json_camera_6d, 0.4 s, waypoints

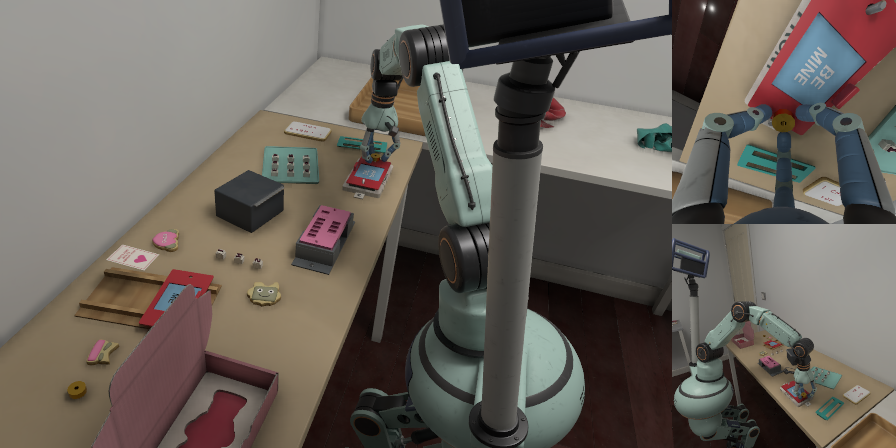R 107 -188 1490, -8 81 58, -98 -18 13, 33, tips 0 -24 147, 21 12 146, -21 12 146. Base. Camera 1595, 7 -81 -58
{"arm": {"position": [0.107, -0.188, 1.490], "rotation": [-0.208, 0.557, -0.804, -0.975, -0.183, 0.125], "gripper": 0.033, "thumb": [0.000, -0.024, 0.147], "index": [0.021, 0.012, 0.146], "middle": [-0.021, 0.012, 0.146]}, "base": [0.000, 0.000, 0.000]}

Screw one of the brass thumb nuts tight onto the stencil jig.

{"arm": {"position": [0.107, -0.187, 1.489], "rotation": [0.688, 0.463, -0.558, -0.722, 0.358, -0.592], "gripper": 0.033, "thumb": [0.000, -0.024, 0.147], "index": [0.021, 0.012, 0.146], "middle": [-0.021, 0.012, 0.146]}, "base": [0.000, 0.000, 0.000]}
